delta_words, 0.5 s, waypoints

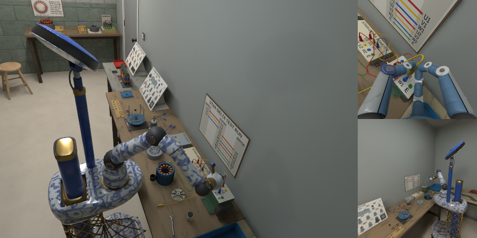R 357 1002 858, 57 45 69, 77 0 -63, 3, tips 0 -13 146, 5 6 143, -5 6 144. Base. Camera 1302, 7 59 80, 99 -11 0

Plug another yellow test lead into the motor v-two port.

R right 64 down 71 away 24 tipaway 9 ccw 3 tipright 18 open 15t500524485i478485481m523483480 B500500500
